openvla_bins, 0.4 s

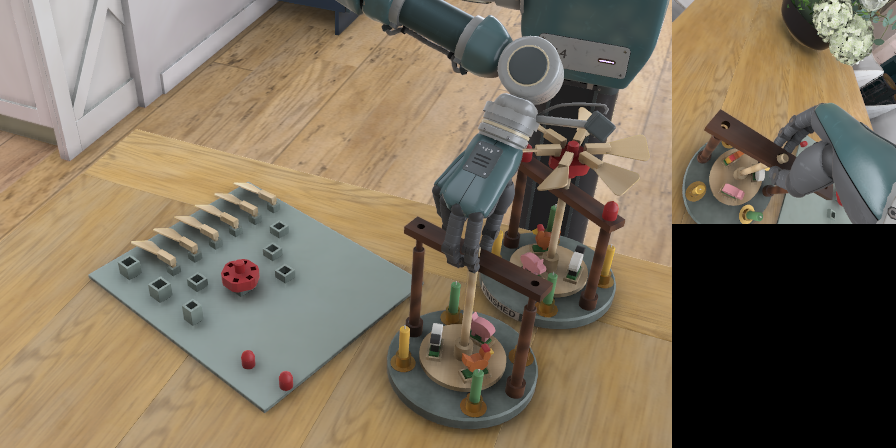R 169 34 1019, 1 80 60, -66 46 -60, 23, tips 14 27 124, 23 65 125, 6 65 125, -10 43 55, -22 42 51. Base. Camera 869, 0 -79 -62

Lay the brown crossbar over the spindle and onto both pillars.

128 132 132 128 129 130 21 128 128 128 128 128 128 128 128 128 128 128 128 128 128 128 128 128 128
